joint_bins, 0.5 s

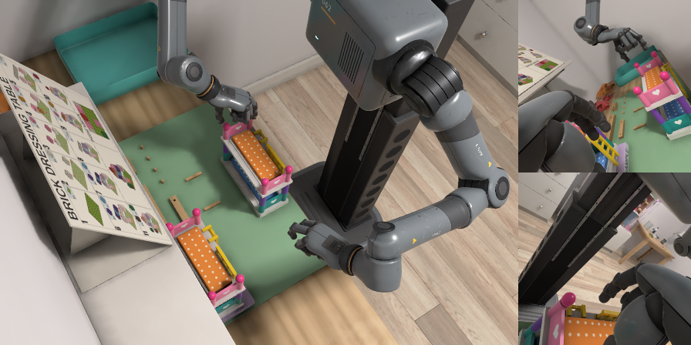R joints 89 61 -116 108 -38 59 56, 339 -80 244, -5 12 -99, -88 47 10, 45, tips 16 4 123, 27 88 125, 6 44 75, -13 40 66. L joints -26 38 25 128 100 -82 -62, 359 311 250, 13 -32 -94, -36 87 -34, 60, tips 17 -9 123, 27 -84 125, 6 -85 125, -13 -40 66. Torso joints 771. Base. Camera 763 646 1415, -29 -41 -86, -87 49 6

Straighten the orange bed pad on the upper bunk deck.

122 184 119 135 152 125 130 121 128 128 128 128 128 128 128 128 128 128 128 128 128 128 128 128 128 128 128 158 128 128 128 128 128 128 128 128 128 128 128 128 128 128 128 128
